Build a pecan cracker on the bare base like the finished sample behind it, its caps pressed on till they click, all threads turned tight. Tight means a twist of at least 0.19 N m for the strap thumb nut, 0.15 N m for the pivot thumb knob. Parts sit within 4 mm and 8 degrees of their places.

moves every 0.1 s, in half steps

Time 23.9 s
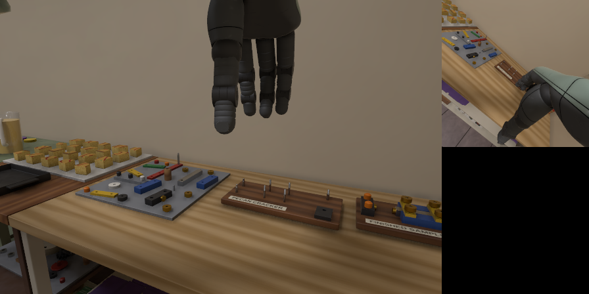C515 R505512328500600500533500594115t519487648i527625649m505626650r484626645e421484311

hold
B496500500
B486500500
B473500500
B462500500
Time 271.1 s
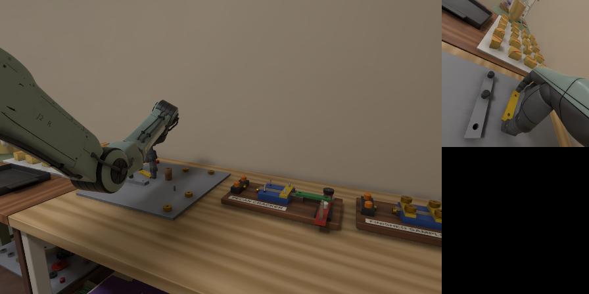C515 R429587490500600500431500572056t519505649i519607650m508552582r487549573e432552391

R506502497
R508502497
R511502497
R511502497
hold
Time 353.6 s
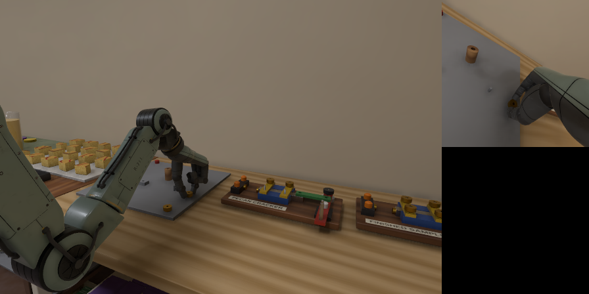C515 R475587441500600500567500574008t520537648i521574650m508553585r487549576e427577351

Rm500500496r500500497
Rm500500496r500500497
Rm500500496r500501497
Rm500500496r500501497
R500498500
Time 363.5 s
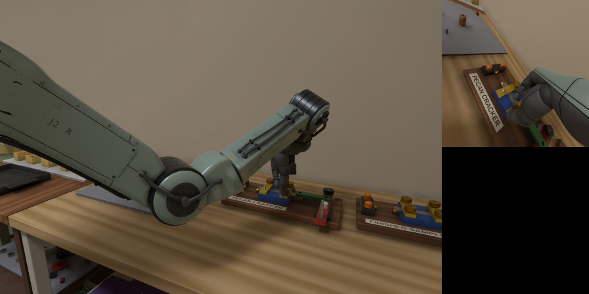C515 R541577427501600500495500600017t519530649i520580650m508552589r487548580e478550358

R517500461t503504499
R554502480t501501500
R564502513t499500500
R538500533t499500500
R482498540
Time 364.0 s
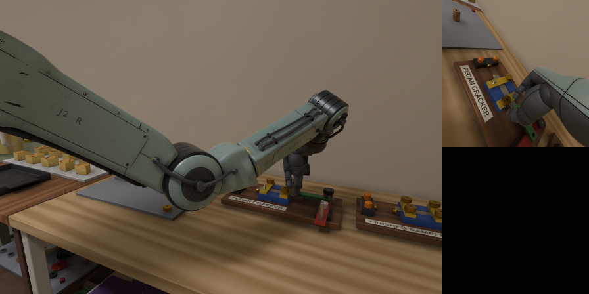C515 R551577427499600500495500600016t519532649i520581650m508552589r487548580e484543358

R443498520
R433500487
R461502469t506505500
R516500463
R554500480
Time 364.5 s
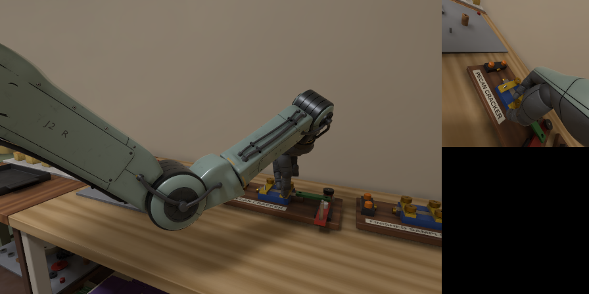C515 R544576423500600500495500600017t520532649i521583650m508552589r487548580e479551356

R564502513
R538502533
R482498540
R448498523
R447500489
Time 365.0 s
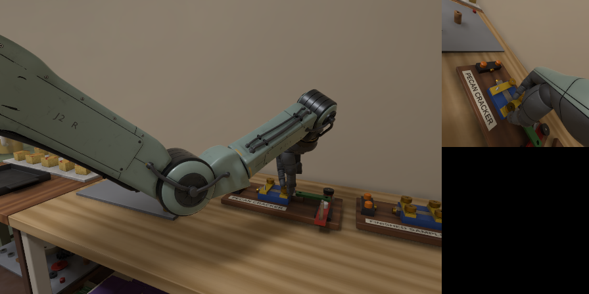C515 R545576429500600500496500600021t515527649i520580650m508552589r487548580e481546359

R462500476
R485500486t504505499
Rt501501500
hold
Rt499500500
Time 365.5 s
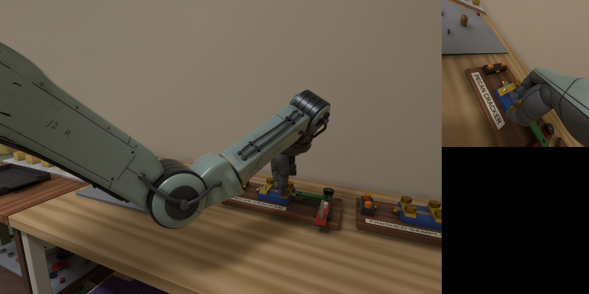C515 R542577426500600500496500600015t520532649i520580650m508552589r487548580e478551357

R507500490t499500500
R525500474
R543500483
R557500512
R535500533i500495499
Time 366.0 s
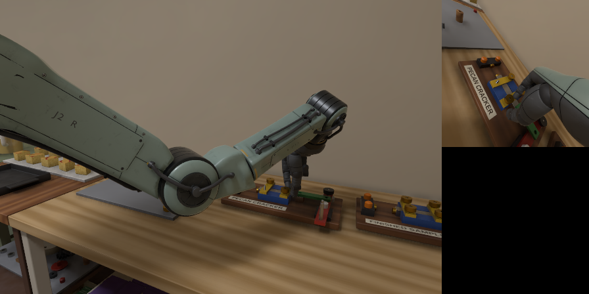C515 R551577426500600500495500600016t519532649i520581650m508552589r487548580e483545357

R482498540
R443500520
R432500488i499502501
R459500467t506505499
R517500461t504504499
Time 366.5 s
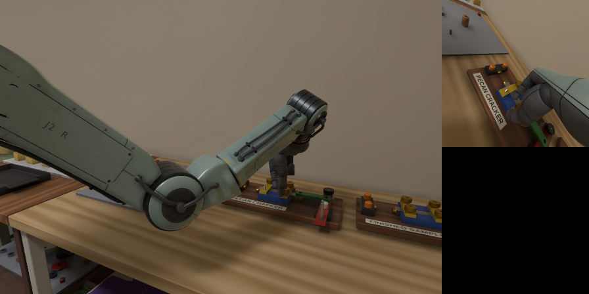C515 R541576425501600500496500600016t519532648i520581650m508552589r487548580e477552357

R557502480t501501500
R566502515
R538500533i500495499
R482498540
R443498520
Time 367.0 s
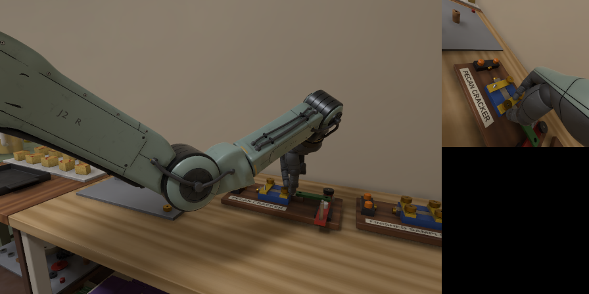C515 R548577429500600500496500600017t516529649i520579650m508552589r487548580e483544359

R432500488i500503500
R459502467i500501500
R517500461t503504499
R554500480t501501500
R564502513t499500500
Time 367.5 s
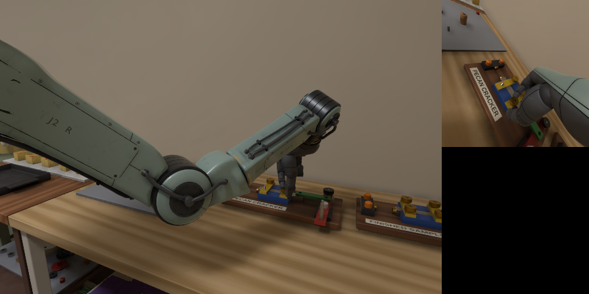C515 R546576424500600500495500600017t520532648i520585651m508552590r487548580e481549356

R538502533t499500500
R482498540
R441498522
R432500488
R459500467t507505500
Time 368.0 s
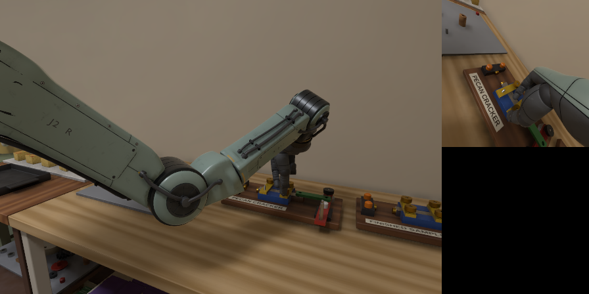C515 R540577427501600500495500600017t518530649i520580650m508552589r487548580e478550358

R517500461t504504500
R556502481t501501500
R566502515
R538500533t499500500
R480498539
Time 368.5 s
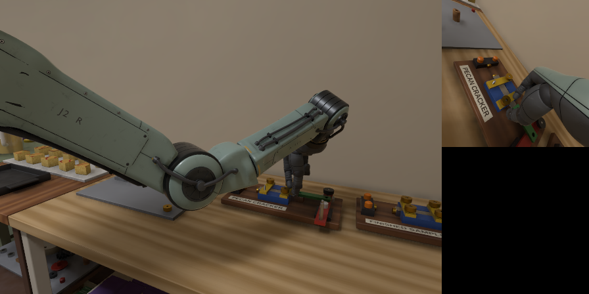C515 R550577428499600500495500600014t520532649i521578650m508552589r487548580e485543358

R443500520
R432500488
R459500467t506505499
R517500461
R554502480t501501500
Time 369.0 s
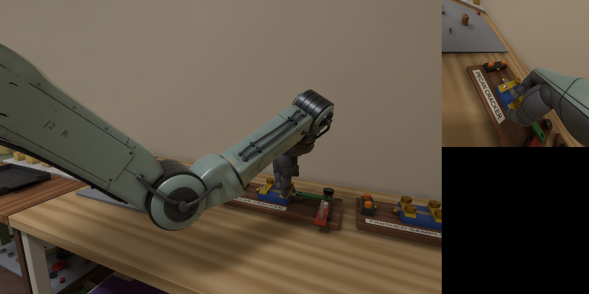C515 R544576423500600500495500600016t520532648i521583651m508552589r487548580e479551356

R564502513
R538500533
R482498540
R441500522
R432500488
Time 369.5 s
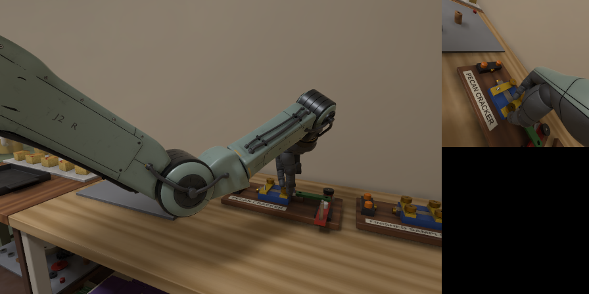C515 R546577429500600500496500600020t514527649i520580650m508552589r487548580e481546359

R461500469
R517500461t503504499
R556502478t501501500
R564502513t499500500
R538500533
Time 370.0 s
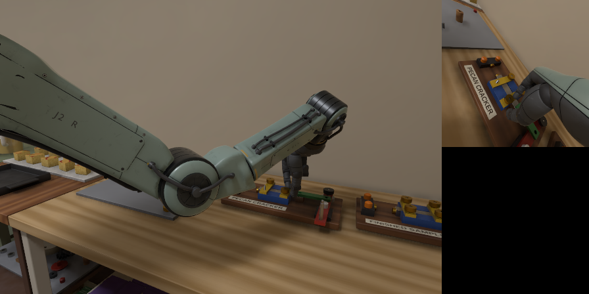C515 R551577426500600500495500600016t520532649i520581650m508552589r487548580e483545357

R482498540
R441500522
R432500488
R459500467t507505500
R517500461t504504500
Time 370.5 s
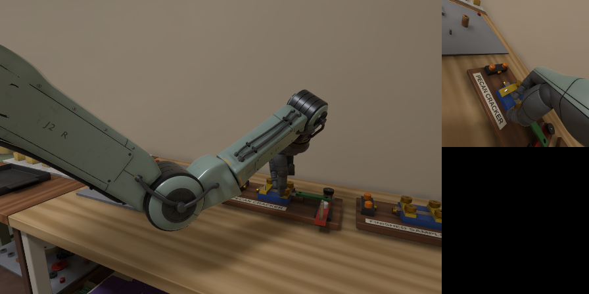C515 R541576425501600500496500600015t519532649i520580650m508552589r487548580e477552357

R556502481t501501500
R566502515
R538500533
R480498539
R448498520
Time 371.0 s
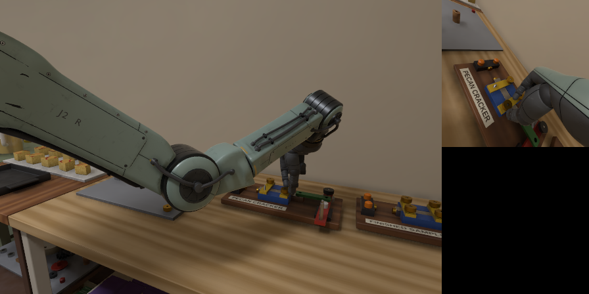C515 R548577429500600500496500600018t516529649i520579650m508552589r487548580e483544359

R450500489
R462502479
R483500486t504505499
Rt501501500
hold
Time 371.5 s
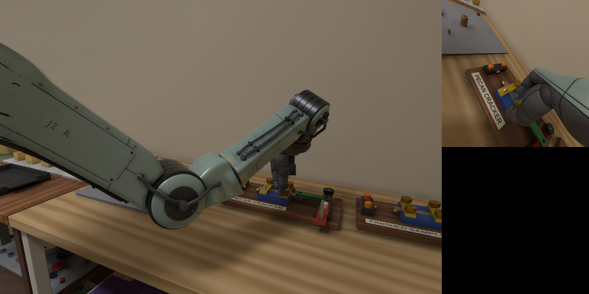C515 R541577426500600500496500600015t520532649i520580650m508552589r487548580e478551357

R500502500
hold
R503500497
R518500484
R534500475
R549498497
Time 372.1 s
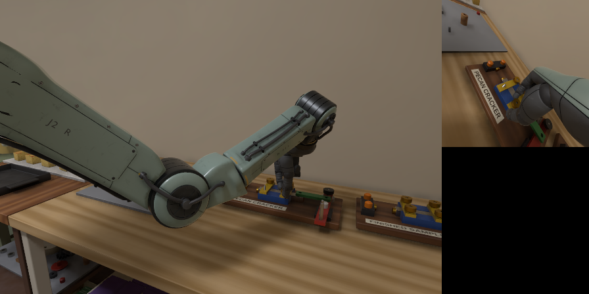C515 R544577424500600500495500600016t520532649i520581650m508552589r487548580e480549356

R552498524t499500500
R508500538500500500500i500495499
R459500535i500499500
R435500505
R440498474
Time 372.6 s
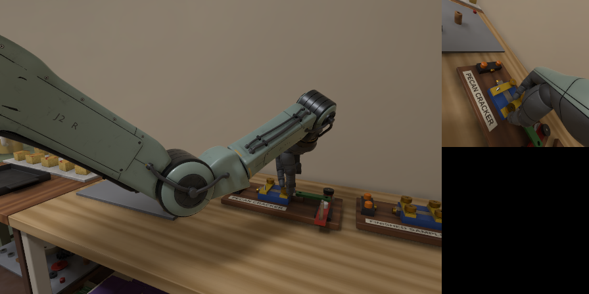C515 R544577429500600500496500600021t514526649i520580650m508552589r487548580e480548359

R487500464t506507499
R541500467
R564502496t501501500
R559502525t499499500
R511500538t499499500i499495499
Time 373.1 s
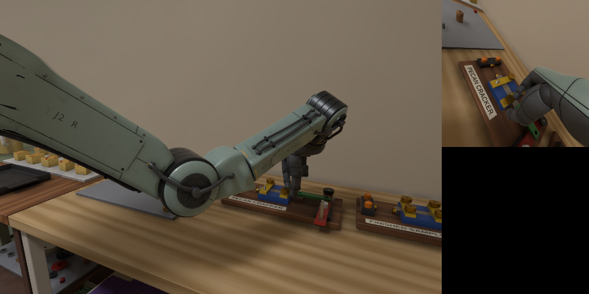C515 R551577426499600500495500600015t520533649i520581650m508552589r487548580e484544358

R457498534i500499500
R432498505
R440500477t504503500
R487502464t506507500
R540500466t502502500
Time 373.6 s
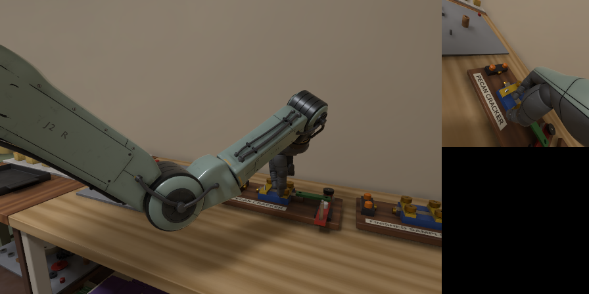C515 R541577425501600500495500600015t520532649i521580650m508552589r487548580e478551356

R564500496
R559502525t499500500i499498499
R511500538i499495499
R459498535i500499500
R434498507
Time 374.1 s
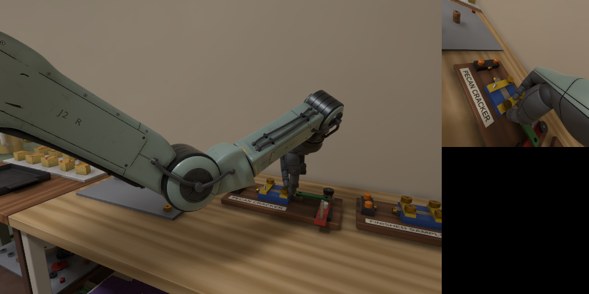C515 R548577429500600500496500600017t516530649i520579650m508552589r487548580e482545359

R438500475
R485502464t508507499
R540502466t502502500
R564500496
R558500526t499499500
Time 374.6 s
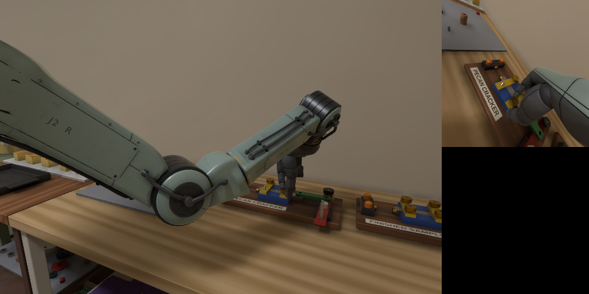C515 R548577424500600500495500600017t520533649i520584651m508552589r487548580e482547356

R511500538i500495499
R457498534i500499500
R432498505i499502500
R438500475
R487502464t507507500
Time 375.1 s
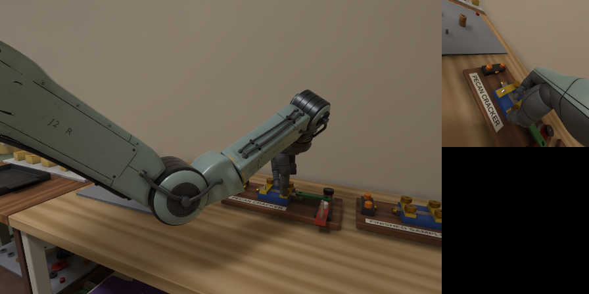C515 R541577427500600500495500600017t518530649i520580650m508552590r487548580e477551357

R541502467t502502500
R564500496
R559502525t499500500
R508500538i500495499
R456498536i500499500
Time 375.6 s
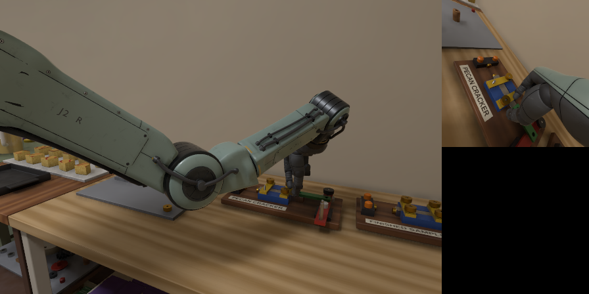C515 R550577428499600500495500600014t520532649i520578650m508552589r487548580e484543359

R435498505
R438500475
R485502464t508506499
R540500466t502502500
R564500496
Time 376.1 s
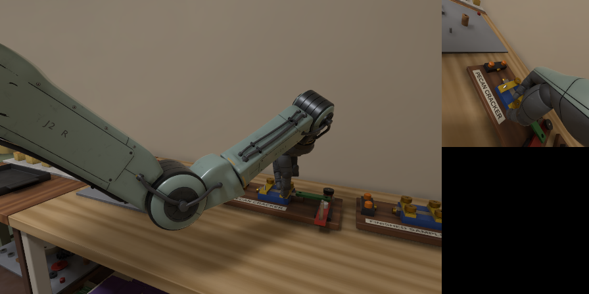C515 R544576423500600500495500600016t520532649i521583651m508552589r487548580e480550356

R559502525
R511500538i500495499
R456498536i500499500
R432500505
R438500475
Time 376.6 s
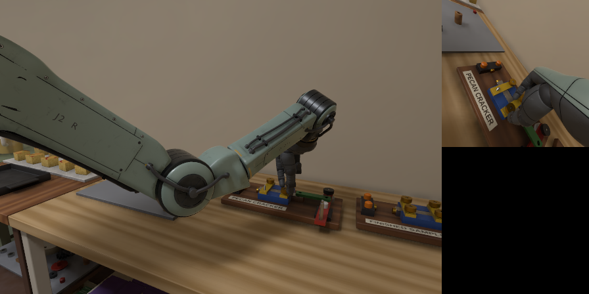C515 R544577428500600500496500600020t515527650i520580650m508552589r487548580e480548358

R486502465t506506499
R541502467t501502499
R564500496
R558500526
R508500538t500499500i500495499
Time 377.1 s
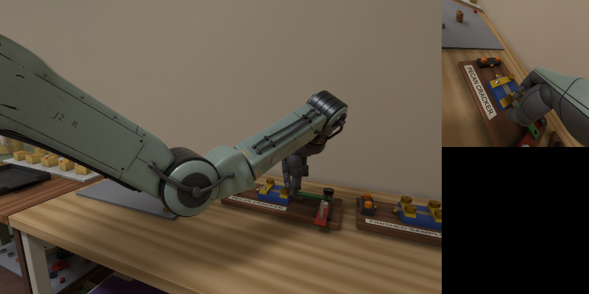C515 R551577426499600500495500600015t520533648i520581651m508552589r487548580e484544358

R459500535i500499499
R445500506
R457500479t503503500
R488500481t507507500
R520500494t502503500
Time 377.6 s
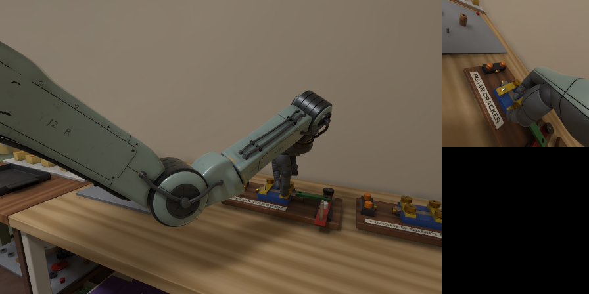C515 R543577426500600500496500600016t520532649i520580650m508552590r487548580e479550357

R521500501
Rt499499500
hold
hold
hold
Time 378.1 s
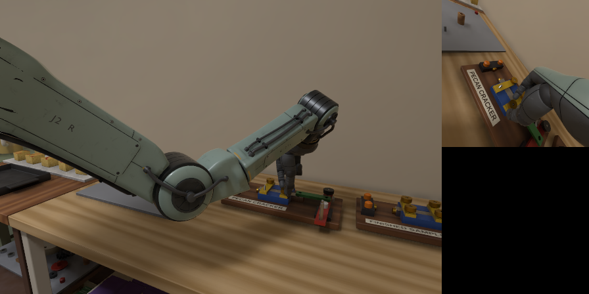C515 R546577426500600500495500600015t520532649i520580650m508552590r487548580e481548357

R500496500t500497500i500503501
R500488500i499504500
R499478501i499503500
R497474500t500499500
R487478499
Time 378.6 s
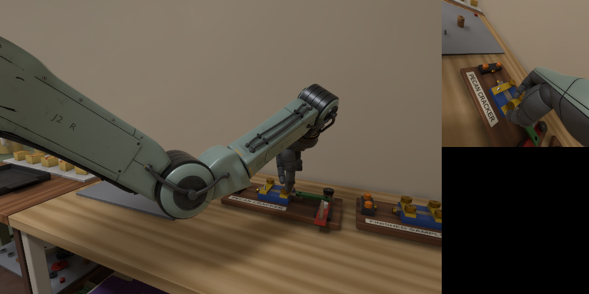C515 R545573426500600500495500600020t519529649i520583650m508552590r487548580e482547358

R470488497
R445496495
R422498493
R406500489
R399500488
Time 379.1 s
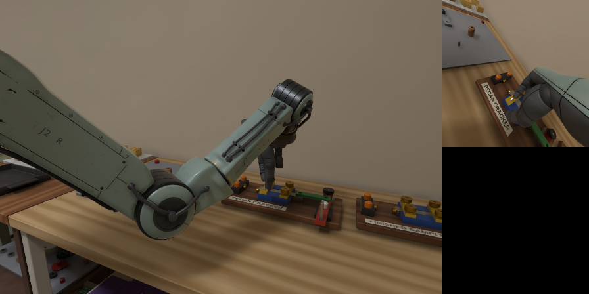C515 R529571425501600500496500600020t519529649i520583650m508552590r487548580e471557356

R398502489
R398502489
R398500489
R398500489
R398502489
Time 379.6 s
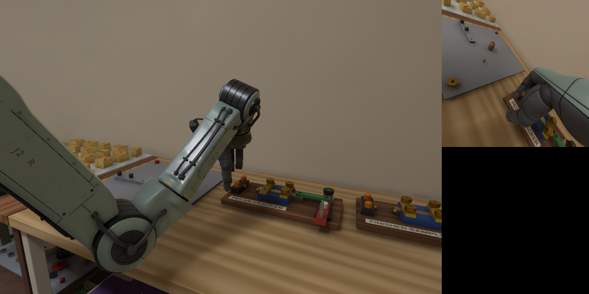C515 R504571422501600500496500600020t519529649i520583650m508552590r487548580e454569352

R398502489
R398500489
R398502489
R403506489
R413512490
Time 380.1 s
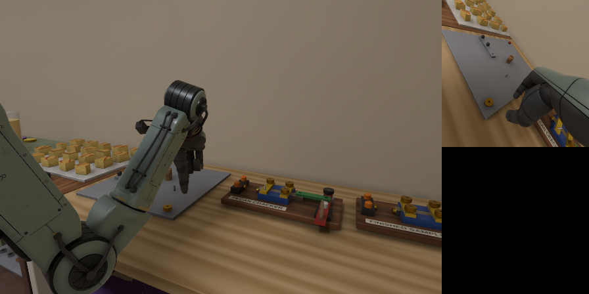C515 R473571419501600500496500600020t519529649i520583650m508552590r487548580e438577346

R438524494
R462532497
R482536499
R494534500
R500526500
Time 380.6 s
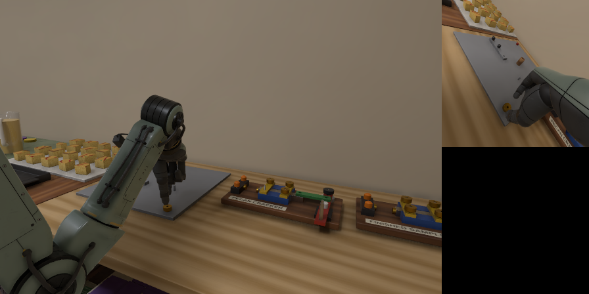C515 R463579418500600500496500600020t519529649i520583650m508552590r487548580e429580340

R500518500
R500508500
R500502500
hold
hold
R500506500
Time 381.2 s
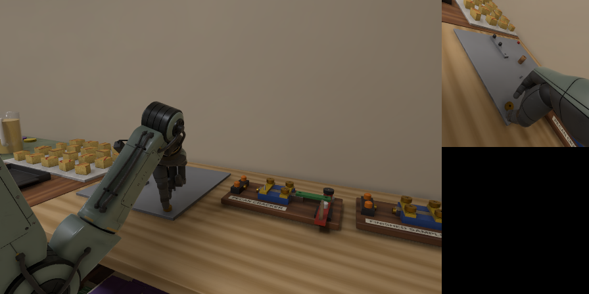C515 R463582418500600500495500600020t519529649i520583650m508552590r487548580e428580338

R500512500
R500516500
R500518500
R500516500
R500510500
